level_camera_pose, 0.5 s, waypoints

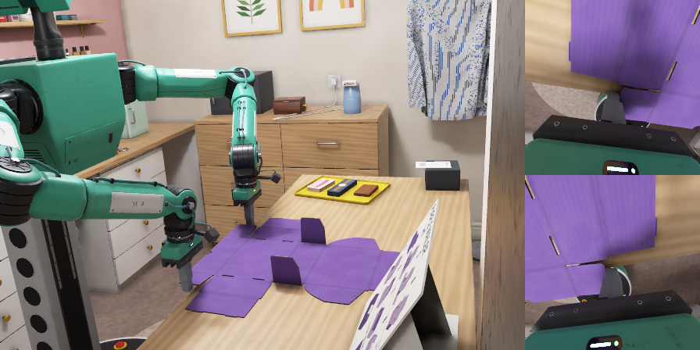R -223 572 1075, -1 100 0, -35 0 -94, 0. L -83 574 1444, 0 100 0, -35 0 -94, 0. Base. Camera 586, -2 28 96, 100 8 0
R444643519499600500465500406000 L479643611500600500465500406000 B500500500

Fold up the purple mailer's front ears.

R448630528499600500465500406000 L476631602500600500465500406000
